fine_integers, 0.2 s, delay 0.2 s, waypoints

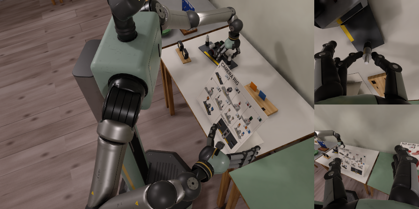R 418 -237 1309, 55 80 -23, 82 -57 0, 126, tips 0 -75 145, 23 74 147, 0 74 147, -23 74 147. L 449 624 877, -5 0 -100, 99 9 -5, 17, tips 0 19 145, 23 -77 145, 0 -15 146, -23 -78 145. Base. Camera 329 -685 2082, -18 58 -79, 98 16 -11
41828,-23738,130927,-18520,-9677,-14663,12610,0,-7532,14508,2303,7363,14674,0,7363,14674,-2303,7363,14674,44908,62381,87658,-20926,-22987,548,1682,0,1937,14480,2303,-7731,14513,0,-1515,14617,-2303,-7756,14520,0,0,0

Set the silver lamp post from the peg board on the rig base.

41818,-23780,130925,-18506,-9671,-14676,12610,0,-7528,14510,2303,7360,14675,0,7360,14675,-2303,7360,14675,44806,62133,87518,-22067,-21851,518,171,0,1000,14177,2303,-7718,14467,0,-608,14320,-2303,-7747,14527,-22,55,5
